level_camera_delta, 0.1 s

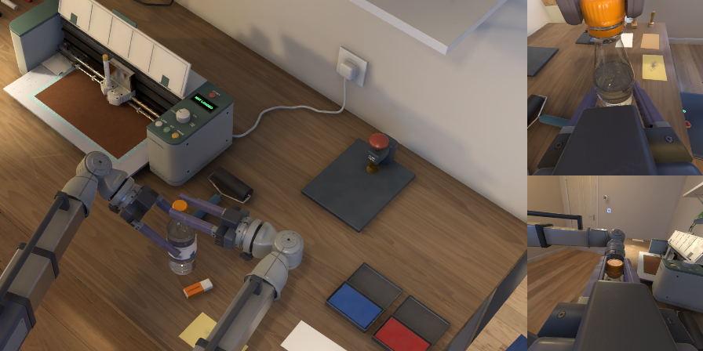R -100 1429 1082, -91 0 42, 42 0 91, 31. L -98 1544 1081, 79 48 -39, -44 0 -90, 59. Camera 1643, 4 77 63, 100 -5 0

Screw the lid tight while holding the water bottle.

R499500500501519500490 L500500499500500500491
